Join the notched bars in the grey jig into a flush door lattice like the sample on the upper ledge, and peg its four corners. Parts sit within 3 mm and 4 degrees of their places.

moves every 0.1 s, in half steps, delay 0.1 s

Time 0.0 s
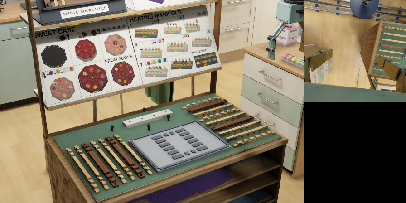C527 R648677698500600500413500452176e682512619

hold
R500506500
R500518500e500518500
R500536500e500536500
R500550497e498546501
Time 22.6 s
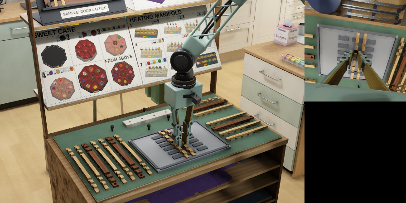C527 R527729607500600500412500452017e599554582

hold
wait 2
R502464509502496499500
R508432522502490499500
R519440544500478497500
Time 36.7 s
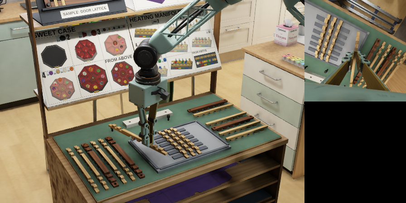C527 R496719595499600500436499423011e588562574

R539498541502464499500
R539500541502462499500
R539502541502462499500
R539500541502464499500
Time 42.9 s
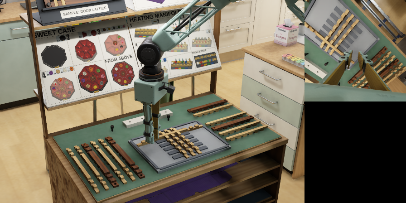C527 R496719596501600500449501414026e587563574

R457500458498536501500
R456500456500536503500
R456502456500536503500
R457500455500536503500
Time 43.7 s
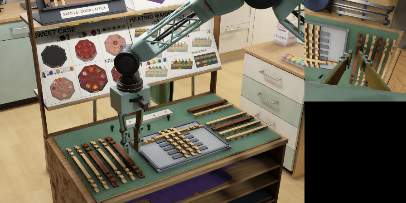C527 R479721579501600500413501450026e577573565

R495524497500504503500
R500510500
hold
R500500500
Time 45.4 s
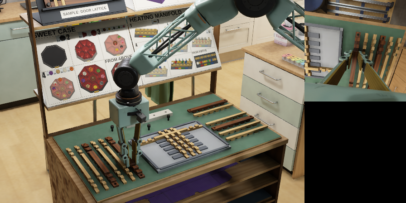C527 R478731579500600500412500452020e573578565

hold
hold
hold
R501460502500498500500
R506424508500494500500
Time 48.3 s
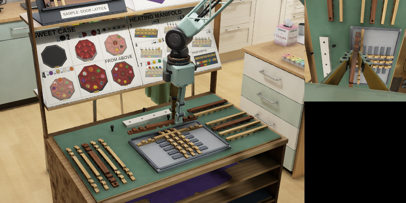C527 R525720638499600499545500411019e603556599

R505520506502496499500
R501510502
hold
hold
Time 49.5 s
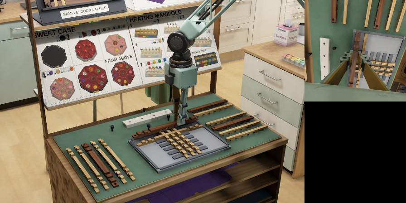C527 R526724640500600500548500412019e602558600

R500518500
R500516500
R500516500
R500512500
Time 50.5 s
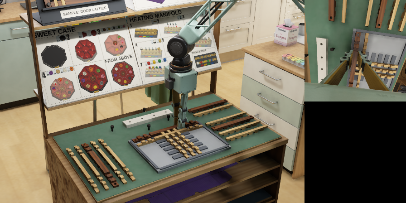C527 R526728640500600500548500412019e600560601

hold
hold
hold
R500502500500500500497
R500502500500500500497
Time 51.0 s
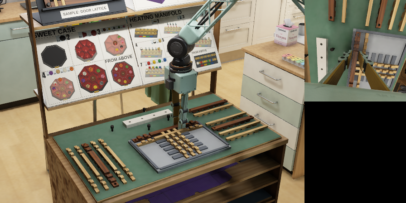C527 R526729640500600500548500413029e600560601

hold
hold
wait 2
R495466494500504500500
R487436485500510500500
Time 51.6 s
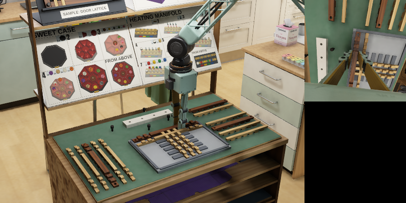C527 R526728640500600500548500412026e601559600

R473440468500522500500
R459478453500532500500
R451502444500536497500
R453500443500538500492
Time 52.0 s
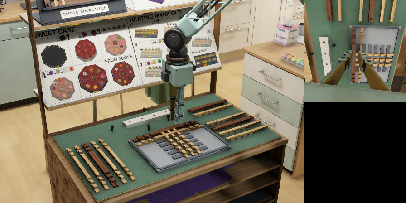C527 R520719632500600500532500405026e600557593

R453500446500538500500
R454500447498536501500
R454500447498536501500
R455500446498536501500
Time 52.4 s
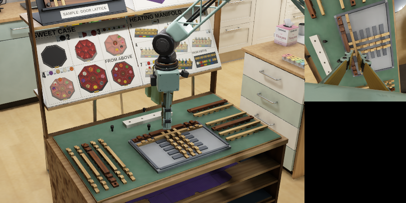C527 R510719621501600500504500400018e594560587

R453498446498536501500
R453500446498536501500
R454500447500536503500
R455500446500536503500
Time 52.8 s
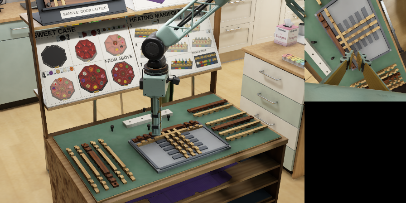C527 R500719609501600500477500403018e589563580

R454500447498538501500
R453500446498538501500
R453500446498536501500
R454498444500536503500
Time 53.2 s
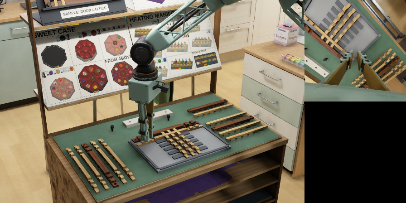C527 R490719598501600500451501413018e583567574

R454500447500536503500
R453502446498536501500
R454500447498536501500
R455502446500536503500
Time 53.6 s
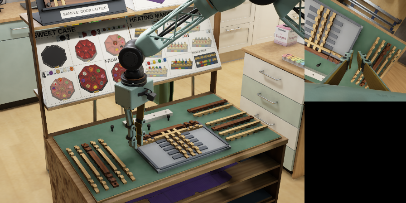C527 R480718586501600500429501429018e578572567

R457504448500536503500
R458512452500532503500
R470522467498522501500
R486530483498510501500
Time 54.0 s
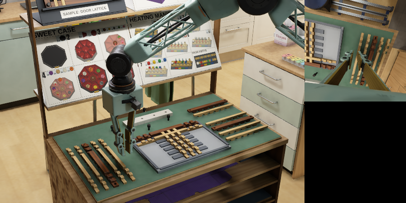C527 R472720576501600501414501449018e572578562

R495522497
R502510499
hold
R500502500
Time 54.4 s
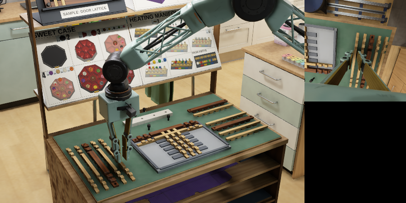C527 R471724574501600500413501451018e571580562

hold
hold
R500520500
R500538500
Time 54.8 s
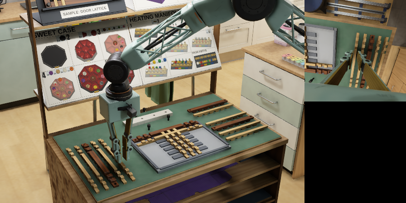C527 R471725574500600500413500451018e571580562

R500542500
R500524500
R500508500
R500504500
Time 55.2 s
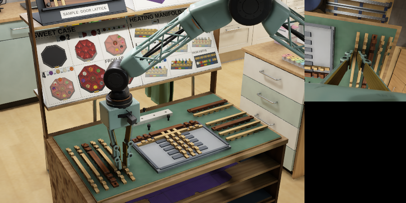C527 R471731574500600500413500451018e569583562

hold
R500500500500500500482
hold
hold
hold
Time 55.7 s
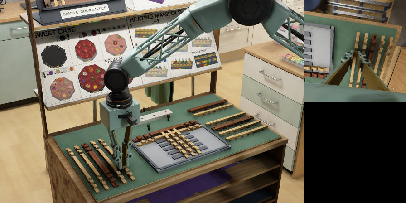C527 R471731574500600500413500451011e569583562

hold
hold
R503460500
R508424506500496500500
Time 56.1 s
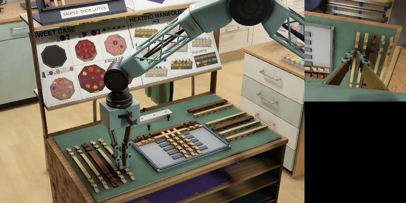C527 R471729575500600500413500451011e570582562

R527424520500482500500
R544466534499468498500
R553494542499462498500
R554496544499464498500
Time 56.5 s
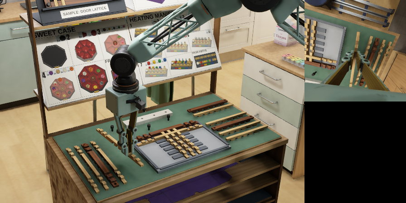C527 R478719581499600500424499435011e578571565

R554500544500464497500
R554500544502462496500
R554500544503462497500
R553500542502464499500
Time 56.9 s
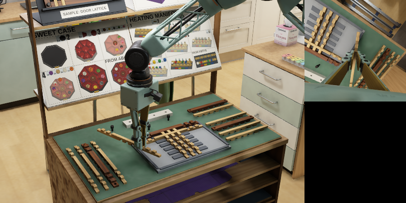C527 R490719590499600500445499417011e584565571

R554500541500464497500
R554500541500464497500
R553500542500462497500
R553498542502462499500
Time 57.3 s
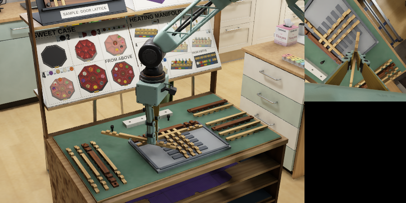C527 R501719599499600499470499405011e590560576

R553500542502464499500
R553500542502464499500
R553498542500464497500
R554502544502464496500
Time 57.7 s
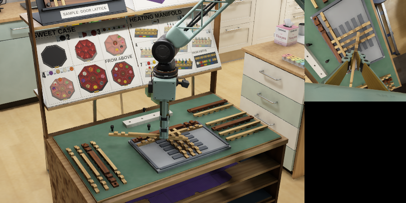C527 R512719608499600499497499400011e597555581

R553502542502464496500
R553500542502462499500
R554498541502462499500
R553500542502464499500
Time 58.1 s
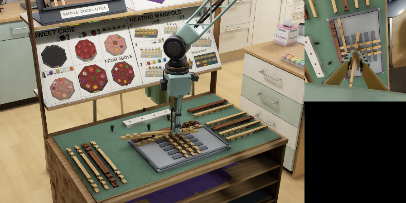C527 R524719617499600500525500403011e603552586

R552500540500464497500
R549504537500468497500
R533514527502478499500
R518524516502488499500
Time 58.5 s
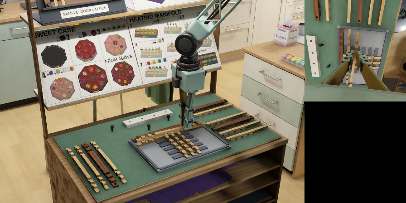C527 R533721624499600499546500411011e607550591

R507520505
R501508502502498499500
R499500498
hold
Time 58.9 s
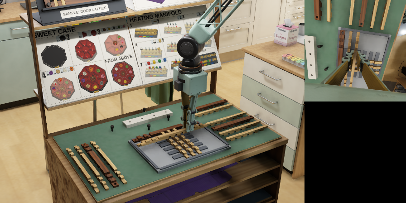C527 R534723625500600500549500413011e606551591

hold
R500500500
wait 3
R500504500
R500510500
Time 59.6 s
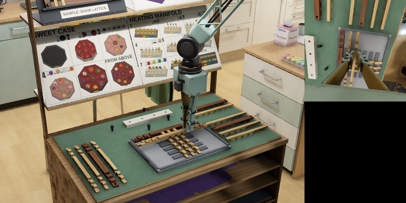C527 R534723625500600500549500413011e606551591

R500516500
R500518500
R500518500
R501518502
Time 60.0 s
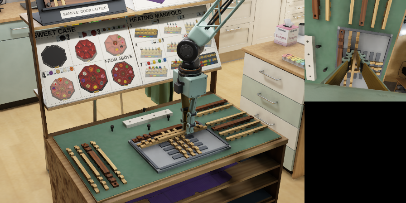C527 R534727625500600500549500413011e604553592

R500512500
R500506500
hold
R500504500
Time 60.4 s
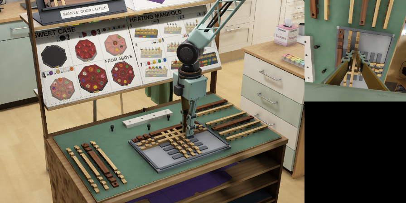C527 R534728625500600500549500413011e603554593

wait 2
R500504500500500500510
R500504500498500501507
hold
R500504500500500500500
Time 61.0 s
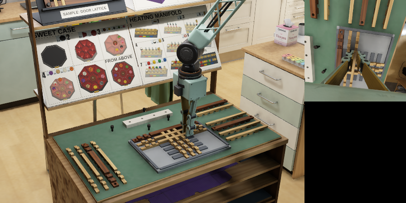C527 R534729625500600500549500413018e603554593

hold
hold
R493466495500504500500
R484434487500510500500
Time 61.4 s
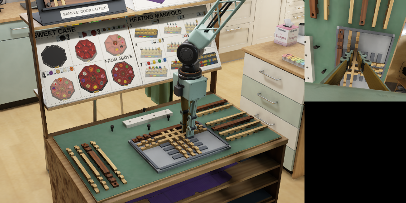C527 R534728625500600500548500413018e604553592

R467440473500522500500
R448478462500532500500
R439502454499536498500
R441500453500538500500
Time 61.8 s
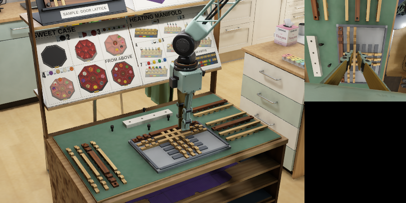C527 R526719619500600500532500405018e603552586

R440498456498538501500
R442500455498536501500
R442500455500536503500
R442500455500536503500
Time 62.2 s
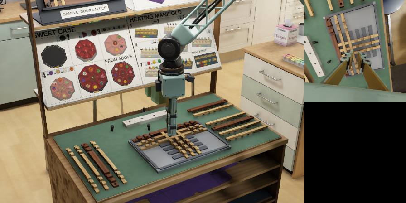C527 R513719609501600500505500400018e596556580

R440500456500536503500
R440502456498536501500
R441500453498536501500
R442500455500538503500
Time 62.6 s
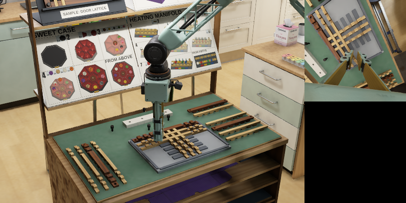C527 R501719599501600500477501403018e589562575

R441500453500538503500
R440498456500536503500
R440500456500536503500
R440500456500536503500
